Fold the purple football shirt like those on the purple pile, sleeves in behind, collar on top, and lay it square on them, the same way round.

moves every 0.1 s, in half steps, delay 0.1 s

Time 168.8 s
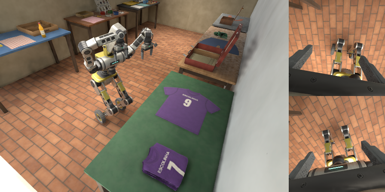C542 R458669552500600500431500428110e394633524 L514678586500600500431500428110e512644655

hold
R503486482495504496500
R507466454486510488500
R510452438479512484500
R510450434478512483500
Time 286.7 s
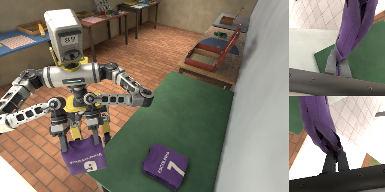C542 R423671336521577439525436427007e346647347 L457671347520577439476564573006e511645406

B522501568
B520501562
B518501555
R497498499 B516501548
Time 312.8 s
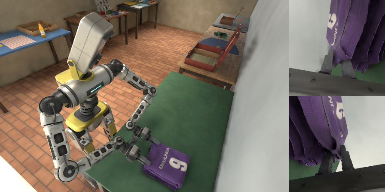C542 R520719345586527457524404488018e423684320 L535719376586527457476596512018e520680460

hold
hold
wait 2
R496498505501500502514 L497500502500500500514
R491496508 L491498505
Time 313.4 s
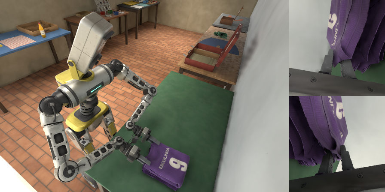C542 R520719345586527456524404488018e423684320 L535719376586527457476596512019e520680460

R485498506 L485498506
R480502510 L482500509
R477502512 L477500512
R473500514e491500496 L473502514
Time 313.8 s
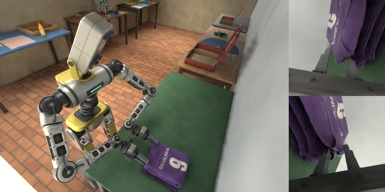C542 R516719347586528457525404487032e422685320 L532719378586527457476596512032e520681461

R471502515 L470504516501500502500
R470502516 L467502515
R465502516501500502500 L468500517
R464498517502500503500 L465500519499500503500e496504500
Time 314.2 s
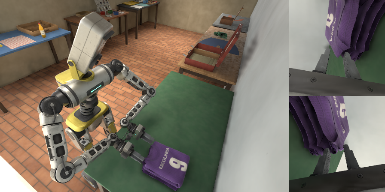C542 R509719350586528457525404487032e419686319 L525719381586528457475596513032e518683462

R465496519500500504500 L465498519500500504500e496504500
R468494517500500504500 L467494515502500503500
R480496510 L480494510
L493498504501500502500
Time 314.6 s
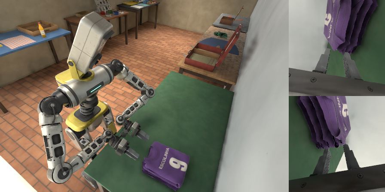C542 R502718354585531457528405486032e416686319 L518718385585531457473595513032e517684462

hold
hold
R496486500503498505540 L498486501503500505540
R493474500506498510540 L496474505506500510540
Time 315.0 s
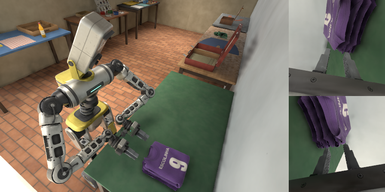C542 R502718354585532457529405486032e415687319 L517718386585532457471595514032e517684462

R492464498507500512540 L495464508508500514540
R492458498509500515538 L496458509509500515540
R491452493510500520500e513468478 L501452509510500520540
R495446491511500522500e520462479 L503448510511500522540
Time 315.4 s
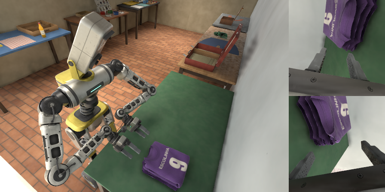C542 R500709353581544460539410480110e415683316 L516709387580544460461590520064e519681464

R497442490512500523500 L508444509512500523538
R497442488513500525500 L508440509513500525500e523464500
R496440486513500525500 L509438511513500525500e521462497
R497440488513502525500 L508438509512500523500e518466494
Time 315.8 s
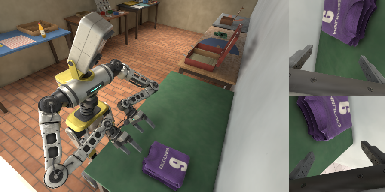C542 R499696351571561465555421473110e419674311 L518696389570561464445579528110e524674465

R498440489512500523500 L508440509512500523500e518460491
R498440489511500522500 L510442508511500522500e524442490
R498442489510500520500 L510444506511500519500e528426493
R501446490510500517500 L510446506510500517500e524426497
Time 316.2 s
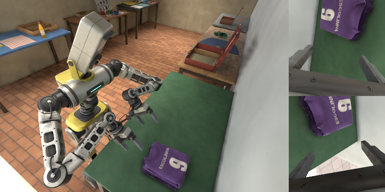C542 R498683348559575470567434467110e425665309 L520683391559575470433566534110e529665463

R504452491509500515500e519454493 L509450504507500516500e517434501
R504458491506500515500e517444490 L508458502506500515500e512442505
R502462492504500511500e511444491 L507464503506500510500e509446504
R501470495505500509500e505452492 L507470503505500509500e506454506
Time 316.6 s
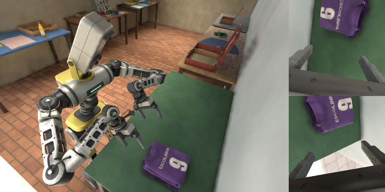C542 R499672346550583475574444463110e430655307 L522672392550583474426556537110e533650463

R501484497e501472495 L503482501e502474508
R501496497
hold
hold
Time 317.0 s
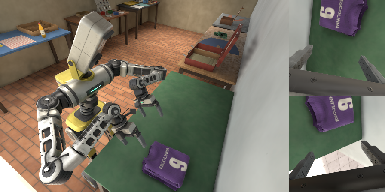C542 R499669346548585477576447462110e430649306 L522669392547585476424553538110e533643464

hold
hold
hold
hold
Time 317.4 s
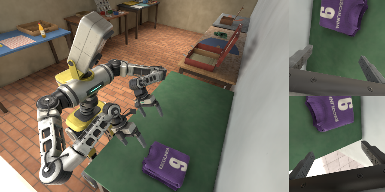C542 R499669345548585477576447462110e430649306 L523669392547585476425553538110e533643464

hold
hold
hold
hold
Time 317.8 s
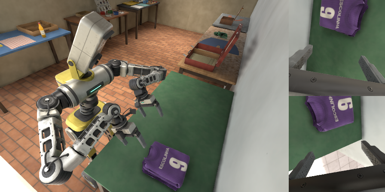C542 R499669345548585477576447462110e430649306 L523669392547585476425553538110e533643464

done
